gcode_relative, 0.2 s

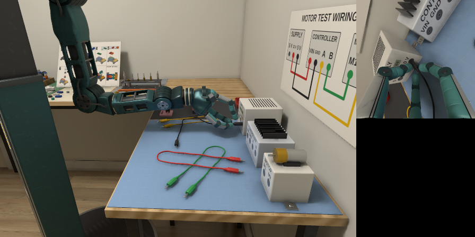R 406 -379 48, 53 -60 -60, -40 45 -80, 18, tips 0 -17 152, 15 9 152, -15 9 152. Base. Camera -211 -781 364, 63 68 -39, 72 -69 -3

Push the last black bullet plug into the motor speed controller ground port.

G91 G1 X-6.7 Y7.6 Z13.1 A-0.8 B-1.5 C-0.3 S25.4
M100 (thumb) 0.0 -3.4 -0.2
M100 (index) 2.5 1.3 -0.3
M100 (middle) -2.2 2.4 -0.6
